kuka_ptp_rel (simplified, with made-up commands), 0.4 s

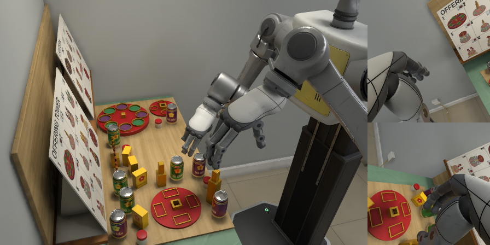R joints 18 13 -41 136 -2 -104 10, 490 -83 240, 19 -20 -96, 83 56 4, 42, tips 14 23 133, 25 82 135, 6 82 134, -11 44 70. L joints 61 62 -27 133 68 -108 68, 572 240 515, 0 0 -100, -100 0 0, 104, tips 9 10 133, 25 -112 135, 7 -113 135, -11 -113 131. Torso joints 817. Base. Camera 907 649 948, -37 -72 -59, -90 43 4

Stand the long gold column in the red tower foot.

R: PTP_REL {A1 -0.30, A2 0.18, A3 -8.64, A4 -0.14, A5 0.55, A6 -0.24, A7 20.22}
R: GRIP(50.5)
R: SET_thumb({thumb_x -1.7, thumb_y -19.2, thumb_z 2.9})
R: SET_index({index_x 1.0, index_y 9.0, index_z 1.3})
R: SET_middle({middle_x 1.0, middle_y 8.8, middle_z 1.8})
R: SET_ring({ring_x 0.0, ring_y 0.0, ring_z 4.0})
L: PTP_REL {A1 0.16, A2 -0.05, A3 -0.03, A4 -0.09, A5 0.07, A6 -0.08, A7 0.00}
SET_torso({t1 -0.8})
